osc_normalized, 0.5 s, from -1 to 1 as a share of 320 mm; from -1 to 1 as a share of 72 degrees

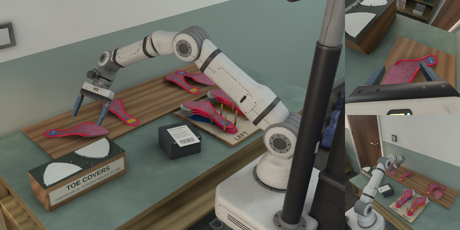R 682 317 89, -17 65 -74, 90 41 16, 94. Base. Camera -419 921 833, 63 -59 -51, -68 -73 1

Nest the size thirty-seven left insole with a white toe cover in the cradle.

[0.008, 0.003, -0.011, -0.205, -0.197, 0.634, -0.70, 0.000, 0.000, 0.000]
